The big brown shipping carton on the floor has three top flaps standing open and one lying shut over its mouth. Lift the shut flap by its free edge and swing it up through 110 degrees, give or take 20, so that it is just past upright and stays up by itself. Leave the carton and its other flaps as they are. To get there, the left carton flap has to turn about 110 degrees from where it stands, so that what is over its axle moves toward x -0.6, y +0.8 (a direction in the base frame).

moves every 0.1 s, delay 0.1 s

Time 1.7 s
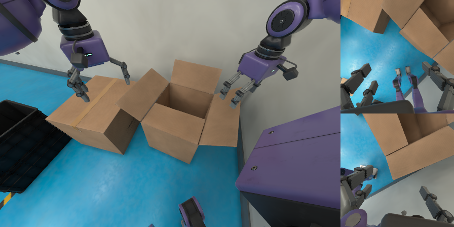C551 R571579335500600500589500547128e602466275 L445565331500600500588500547128e393517266 E472551

hold
E510492
E534474
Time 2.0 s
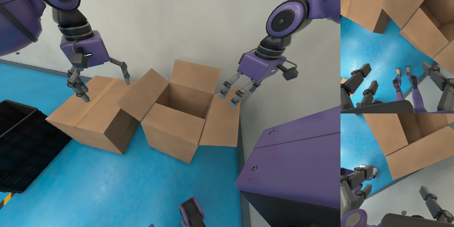C551 R571579334500600500589500546128e602466274 L446565331500600500589500546128e394517266 E472551

E561453
E576442
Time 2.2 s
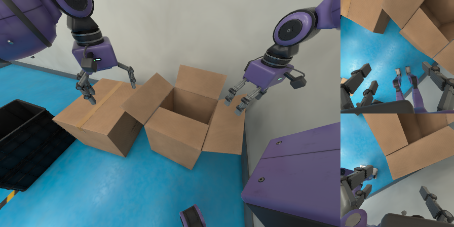C546 R582580325500600500593500536128e606468262 L457567335500600500593500536128e398518276 E478546

E567448
hold
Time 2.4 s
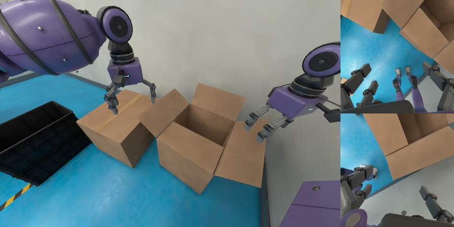C539 R596583308500600500598500520128e610471242 L475569339500600500598500520128e407521291 E488539

hold
hold
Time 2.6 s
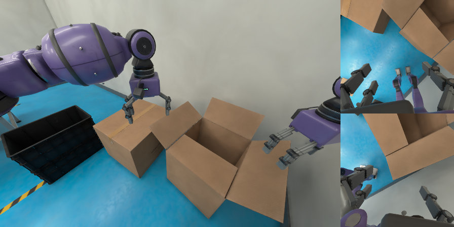C536 R601584302500600500599500514128e611472235 L482570340500600500599500514128e411522296 E492536

hold
hold
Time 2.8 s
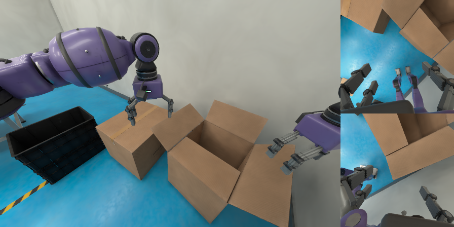C536 R602584301500600500599500513128e611472234 L483571340500600500599500514128e411522297 E492536

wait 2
R495512508500497501500e514515510
R489525518499494501500e528532522
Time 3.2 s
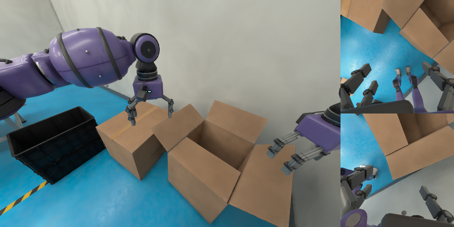C536 R602584301500600500599500514128e613474236 L483571340500600500599500514128e412522297 E492536

R484538528499491502500e531545537
R480546535499489502500e530555545
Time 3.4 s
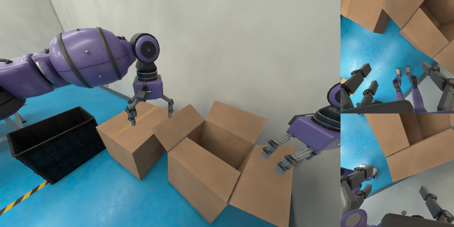C536 R599591306499600499598501520128e620484243 L483571340500600500599500514128e411522297 E492536

R477550537499488502500
R477551537500488502500
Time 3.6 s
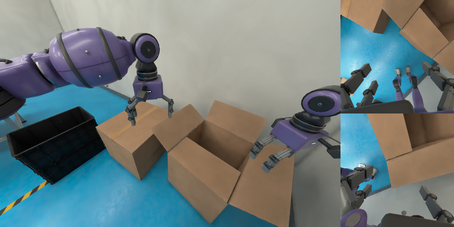C536 R594602314497600497596503528128e627499254 L483571340500600500599500514128e411522297 E492536

R478551537500488503500
R478550537500488503500
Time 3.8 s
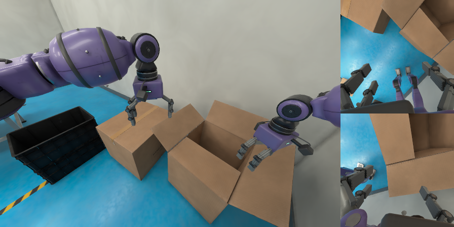C536 R589613322496600496593505537128e632519261 L483571340500600500599500514128e411522297 E492536

R477550537500488502500e494586532
R477551538500487502500
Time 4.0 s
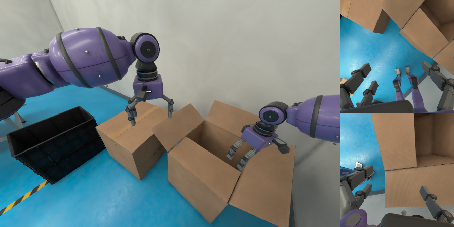C536 R586621328494600495590508543128e632530265 L483571340500600500599500514128e411522297 E492536

R477551538500487502500
R478551537500488502500
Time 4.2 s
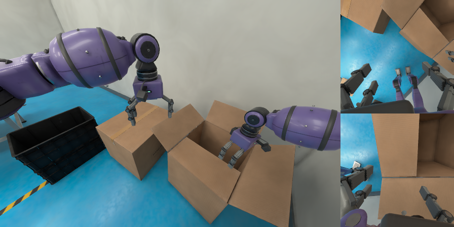C536 R580635338492599493584510553128e625554276 L483571340500600500599500514128e411522297 E492536

R478550537501488502500
R478549536501488502500
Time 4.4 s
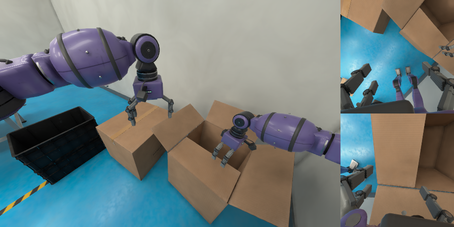C536 R575646346491599491579513560128e617565282 L483571340500600500599500514128e411522297 E492536

R482541530501490501500
R487530523501492501500
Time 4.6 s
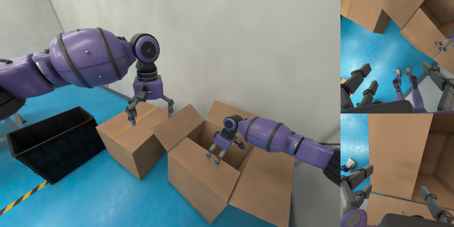C536 R571654352490599490574514566128e613570285 L483571340500600500599500514128e411522297 E492536

R494515513
hold
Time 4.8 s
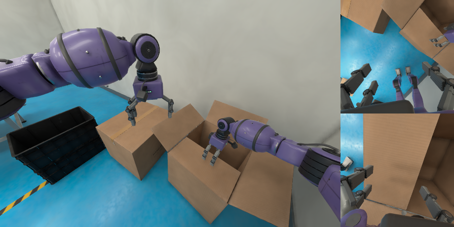C536 R567662358490599489569515571128e604576290 L483571340500600500599500514128e412522297 E492536

R501499501501500499500
hold
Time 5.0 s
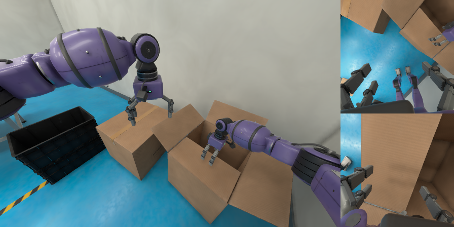C536 R567663358490599490569514571128e604576290 L483571340500600500599500514128e411522297 E492536

hold
hold
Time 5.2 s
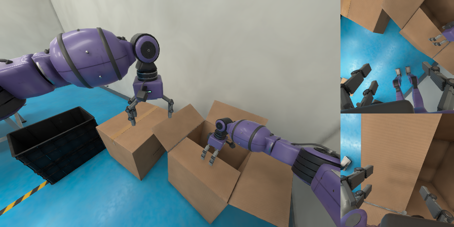C536 R567663358491599490569514571128e604576290 L483571340500600500599500514128e411522297 E492536

hold
R501500500
R501500501
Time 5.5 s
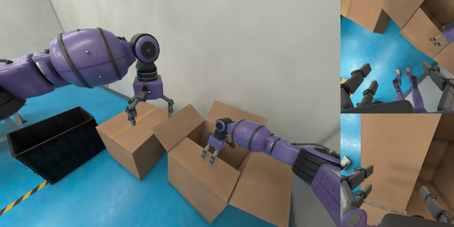C536 R568663358491599490569514571128e604576290 L483571340500600500599500514128e411522297 E492536

hold
hold
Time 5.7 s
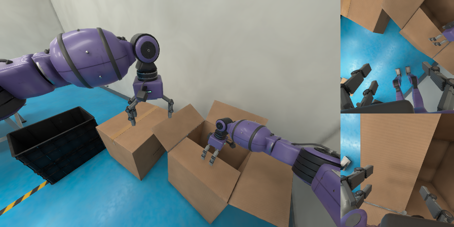C536 R568663358491599490569514571128e604576290 L483571340500600500599500514128e411522297 E492536

hold
R504517504501500500500
R508532507500500501500
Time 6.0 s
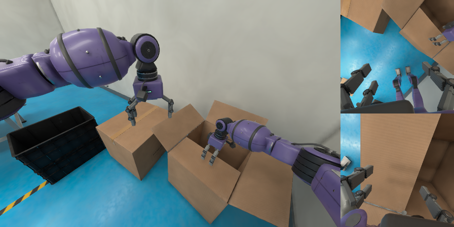C536 R568662358491599490569514571128e604576290 L483571340500600500599500514128e411522297 E492536

R506533505496500504500
R502524503493500507500
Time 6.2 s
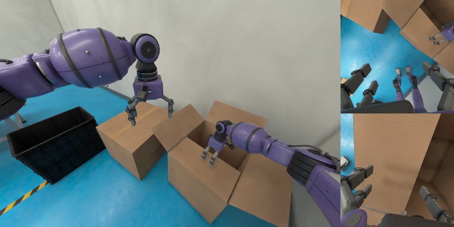C536 R570669360490599490569514571128e601579291 L483571340500600500599500514128e411522297 E492536

R499518499491500508500
R496515496492500508500
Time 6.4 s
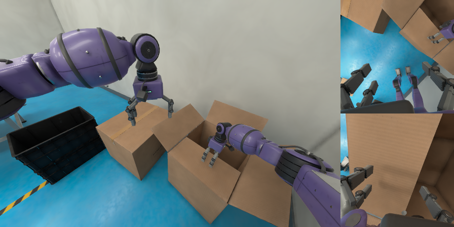C536 R570676360483597482568525569128e591584295 L483571340500600500599500514128e411522297 E492536

R493510493493500507500
R492503491494500505500
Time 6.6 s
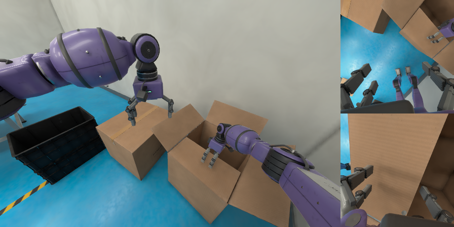C536 R569679359477594477566533568128e585585298 L483571340500600500599500514128e412522297 E492536

R493494494
R497487496
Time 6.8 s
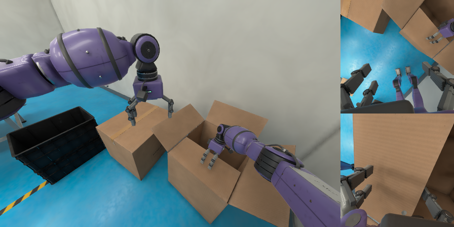C536 R567679357473592473564538566128e585585298 L483571340500600500599500514128e412522297 E492536

R499479497
R498473497e525487494
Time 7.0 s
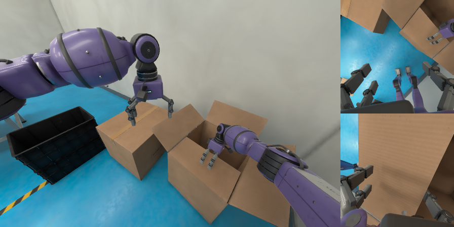C536 R566675357474593473565537566128e590584296 L483571340500600500599500514128e411522297 E492536

R495466495500500500500
R493460493501500500500
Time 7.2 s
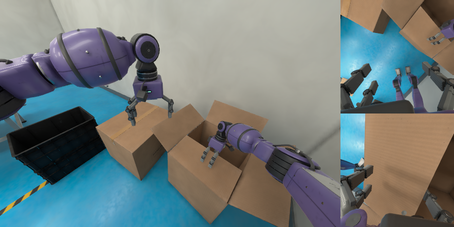C536 R566668356474593473565537566128e596580294 L483571340500600500599500514128e411522297 E492536

R489457489501500500500
R486457485
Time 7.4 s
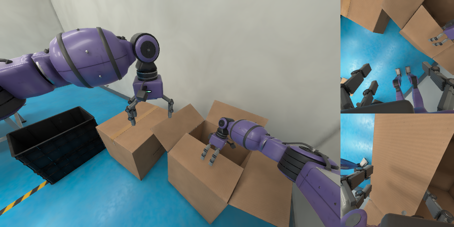C536 R564659354475593475565536567128e602576292 L483571340500600500599500514128e411522297 E492536

R482458481500499500500
R479460478501499500500
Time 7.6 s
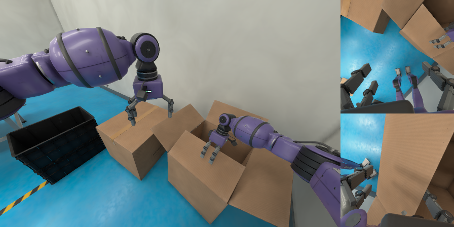C536 R561650351475594475565535567128e608572289 L483571340500600500599500514128e411522297 E492536

R476462475501500500500
R473466473500500500500
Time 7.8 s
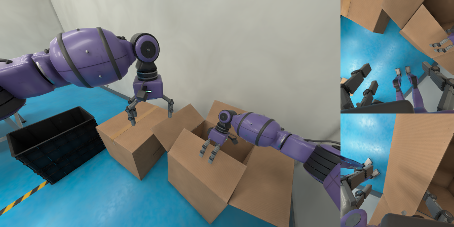C536 R556641346476594477565533568128e612568287 L483571340500600500599500514128e411522297 E492536

R471470470e509486497
R469474468
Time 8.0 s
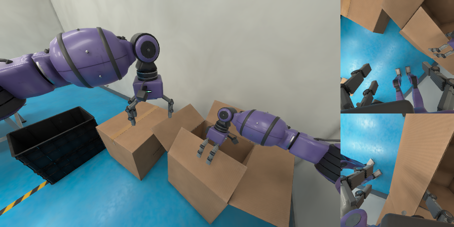C536 R550634340477594477566533568128e614565286 L483571340500600500599500514128e412522297 E492536

R468479468
R468485468
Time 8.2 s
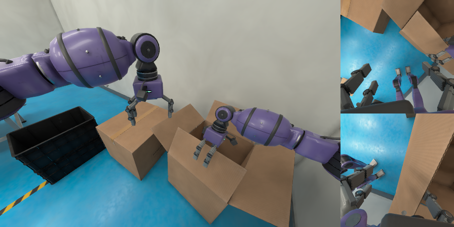C536 R543629332477594477566533568128e615564285 L483571340500600500599500514128e412522297 E492536

R469490469
R470494469
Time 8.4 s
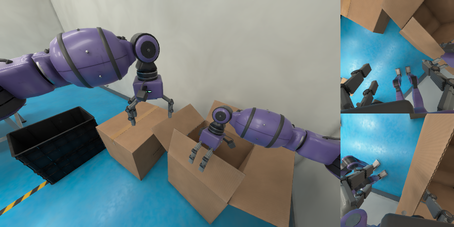C536 R536626326477594477566533568128e615564285 L483571340500600500599500514128e412522297 E492536

R471499470
R473502473
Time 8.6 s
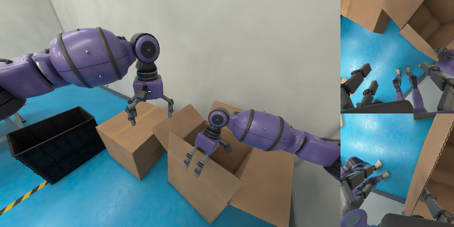C536 R530625319477594477566533568128e614566286 L483571340500600500599500514128e412522297 E492536

R478504477
R483505482499500501500
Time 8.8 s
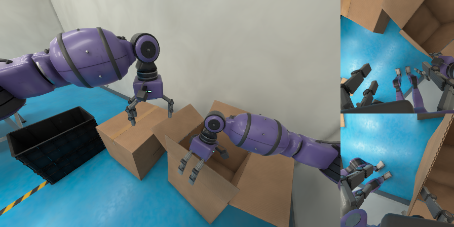C536 R524625313477594477566533568128e612569287 L483571340500600500599500514128e412522297 E492536

R487505487
R492504492
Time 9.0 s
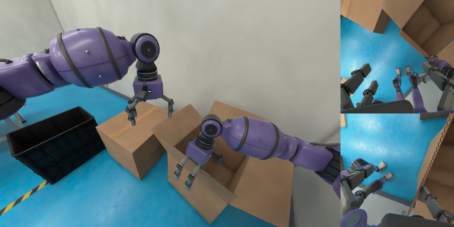C536 R521627310476594476566534568128e611570287 L483571340500600500599500514128e412522297 E492536

R496502496
hold
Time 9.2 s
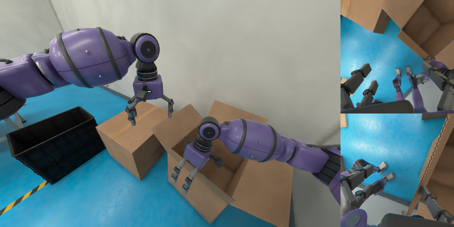C536 R520627308476594476566534568128e611571287 L483571340500600500599500514128e412522297 E492536

R500500500
hold
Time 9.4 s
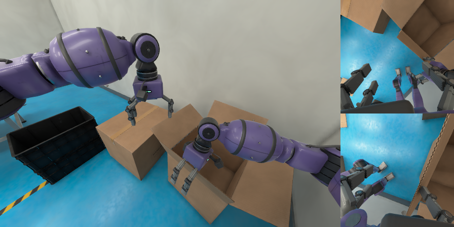C536 R519627308476594476565534568128e611571287 L483571340500600500599500514128e411522297 E492536

R501499501
R504491504
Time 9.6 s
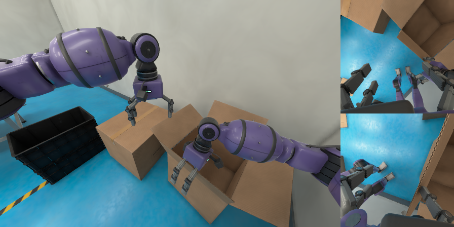C536 R520627308476594476565534567128e611571287 L483571340500600500599500514128e411522297 E492536

R508481508
R511468509
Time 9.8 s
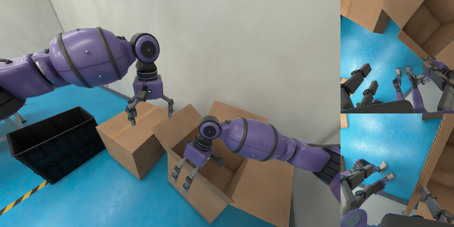C536 R521623310476594476565534568128e612569287 L483571340500600500599500514128e411522297 E492536

R514458507
R515453502
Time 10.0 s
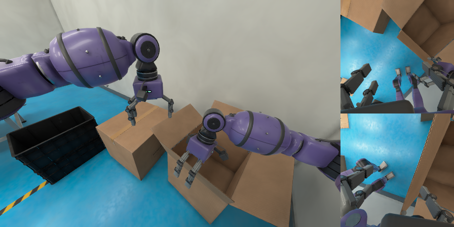C536 R524614311476594476565534567128e614563287 L483571340500600500599500514128e411522297 E492536

R516454498e511469498
R515463495e512472495
